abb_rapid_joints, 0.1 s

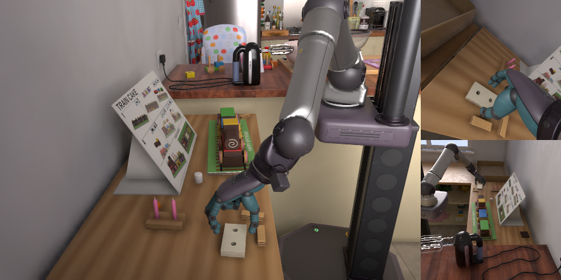R joints -70 56 9 71 -55 53 102, 318 581 42, 0 0 -100, 99 11 0, 60, tips 15 9 125, 24 84 125, 7 84 126, -10 40 66, -21 39 60. Torso joints 644. Base. Camera 203 1124 494, 26 -88 -40, -96 -27 -4
MoveAbsJ [-70.0,55.6,8.6,70.9,-55.1,52.7,102.1], vmax, fine, tool0;
g_MoveTo 59.8;
Set_thumb [14.9,9.4,124.6];
Set_index [23.7,84.2,125.3];
Set_middle [6.8,84.2,125.6];
Set_ring [-10.1,39.9,65.8];
Set_little [-21.4,39.3,59.6];
Set_torso [643.8];
Set_base [0.0,0.0,0.0];

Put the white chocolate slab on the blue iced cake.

MoveAbsJ [-70.2,55.6,8.5,71.0,-55.3,52.4,102.7], vmax, fine, tool0;
g_MoveTo 59.7;
Set_thumb [14.9,8.7,124.2];
Set_index [23.6,84.4,125.3];
Set_middle [6.8,84.3,125.6];
Set_ring [-10.2,40.3,65.5];
Set_little [-21.1,39.4,59.7];
Set_base [-0.1,0.1,0.0];
